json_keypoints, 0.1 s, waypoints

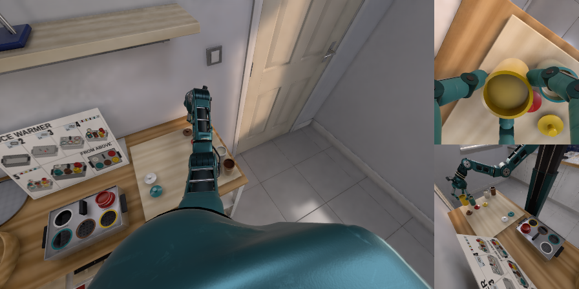R 689 -208 1003, 23 -7 -97, -97 -7 -23, 50, tips 0 -33 152, 29 17 152, -29 16 152. Base. Camera 96 -33 1606, 51 -26 -82, -45 -89 0
{"arm": {"points": [661.1, -199.6, 1119.6, 722.7, -205.8, 1011.1, 655.2, -210.4, 995.3], "thumb": [0.0, -32.6, 151.8], "index": [29.1, 16.8, 151.9], "middle": [-28.5, 16.5, 151.6]}, "base": [0.0, 0.0, 0.000]}

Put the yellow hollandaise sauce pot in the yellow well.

{"arm": {"points": [588.5, -82.8, 1137.3, 642.3, -73.4, 1027.0, 592.4, -92.3, 1014.7], "thumb": [0.0, -4.2, 139.2], "index": [-4.5, -3.0, 132.4], "middle": [4.5, -3.0, 133.0]}, "base": [0.0, 0.0, 0.001]}
